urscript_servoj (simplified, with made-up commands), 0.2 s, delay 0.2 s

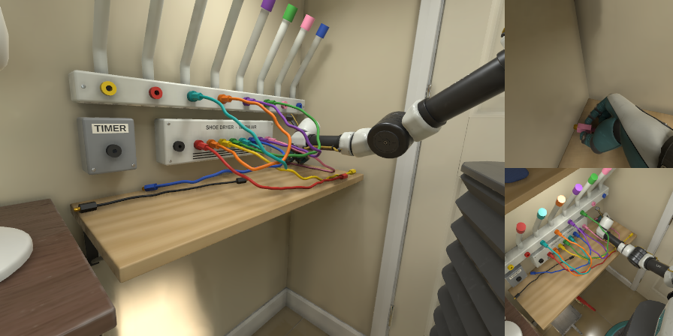R joints 49 30 40 -17 -51 113, 623 -647 795, 64 -12 -75, -26 -96 -7, 6, tips 15 33 124, 16 62 125, 6 45 63, -10 43 56, -22 42 51. Torso joints 255. Base. Camera 299 355 979, 43 -88 -20, -89 -45 3
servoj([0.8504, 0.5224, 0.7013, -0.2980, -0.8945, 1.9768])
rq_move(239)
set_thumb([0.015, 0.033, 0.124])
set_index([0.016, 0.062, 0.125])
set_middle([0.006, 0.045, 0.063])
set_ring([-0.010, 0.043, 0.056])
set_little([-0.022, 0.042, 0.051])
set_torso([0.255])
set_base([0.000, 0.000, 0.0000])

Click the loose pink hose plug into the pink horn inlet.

servoj([0.8514, 0.5219, 0.6986, -0.2992, -0.8929, 1.9778])
rq_move(231)
set_thumb([0.015, 0.030, 0.124])
set_index([0.015, 0.064, 0.125])
set_ring([-0.010, 0.043, 0.055])
set_little([-0.021, 0.041, 0.052])
set_base([0.000, 0.000, -0.0001])
